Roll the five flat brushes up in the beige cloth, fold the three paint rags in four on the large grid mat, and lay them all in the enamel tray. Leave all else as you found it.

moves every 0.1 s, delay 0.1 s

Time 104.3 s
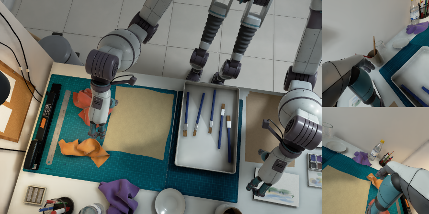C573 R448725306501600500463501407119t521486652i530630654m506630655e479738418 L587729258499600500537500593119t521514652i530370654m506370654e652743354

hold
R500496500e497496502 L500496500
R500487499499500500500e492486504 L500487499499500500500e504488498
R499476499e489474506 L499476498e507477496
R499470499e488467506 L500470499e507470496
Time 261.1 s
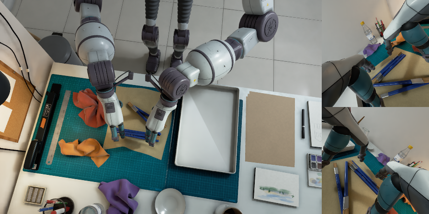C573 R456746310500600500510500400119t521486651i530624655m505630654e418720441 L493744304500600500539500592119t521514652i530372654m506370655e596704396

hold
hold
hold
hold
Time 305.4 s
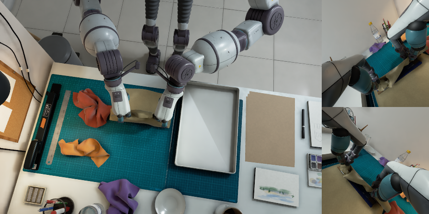C573 R462746317501599490511490401000t521547654i532563655m505560654e415722451 L500745312497599490528510595000t519448653i531438655m505439655e605708407

hold
hold
Lm501506496
Lm501506496
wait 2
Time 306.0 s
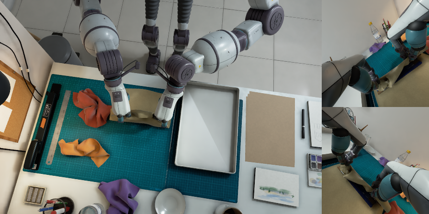C573 R462746317501599490511490401000t521547654i532563655m505560654e415722451 L500745312497599490528510595000t519448653i532439654m506439655e605708407

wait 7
Lt502500500i498496500m500497500
Lt501501500i499496500m500496500
Li499496500
Lt503489496i500508497m500506498
Lt504481493i499511495m500509497
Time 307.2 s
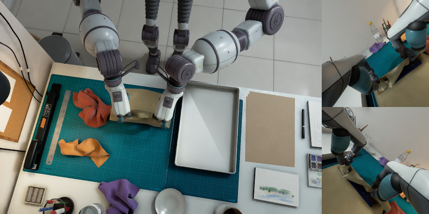C573 R462746317501599490511490401000t521547654i532563655m505560654e415722451 L500745312497599490528510595000t519451653i530438654m506436655e605708407

Lt504480493i499512495m500509497
Lt505480494m501507497
hold
hold
Lt505480493
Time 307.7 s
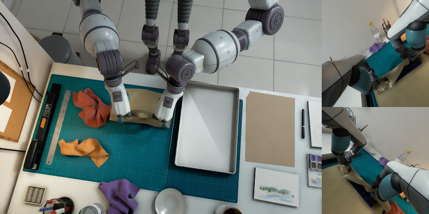C573 R462746317501599490511490401000t521547654i532563655m505560654e415722451 L500745312497599490528510595000t518450653i531442653m505439654e605708407

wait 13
R500498499 L500498500t505482493i498508497m500505497
R500497499 L501497500t504487496i499502499m500503498
R499496498 L502496501t504497499i499496501m500496500
R499496498 L503496501t503500500i500495501m500497500
